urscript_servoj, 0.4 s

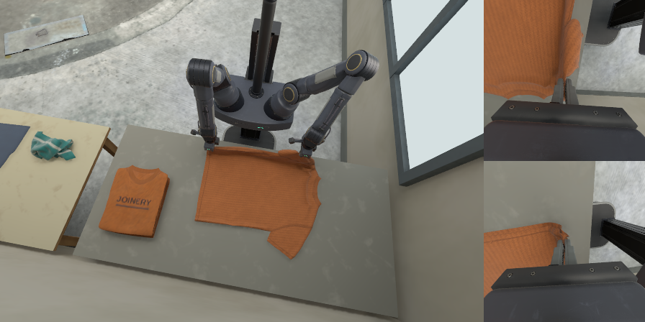R joints -23 44 -28 129 -4 17 -84, 315 -191 874, -10 -1 -100, -100 0 10, 3. L joints 43 18 30 131 -47 42 -66, 302 295 954, -6 0 -100, -100 -1 6, 4. Torso joints 591. Base. Camera 865 26 2069, -38 -3 -92, -17 98 4
servoj([-0.4070, 0.7630, -0.4881, 2.2583, -0.0784, 0.2926, -1.4579]) # right
rq_move(249) # right
servoj([0.7543, 0.3098, 0.5245, 2.2821, -0.8135, 0.7312, -1.1506]) # left
rq_move(246) # left
set_torso([0.591])
set_base([0.000, 0.000, 0.0000])

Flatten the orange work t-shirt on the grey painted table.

servoj([-0.3381, 0.8435, -0.4477, 2.0102, -0.0245, 0.6114, -1.5248]) # right
rq_move(253) # right
servoj([0.6558, 0.5595, 0.5359, 1.9777, -0.7843, 1.0293, -1.1498]) # left
rq_move(241) # left
set_base([0.000, 0.000, 0.0002])
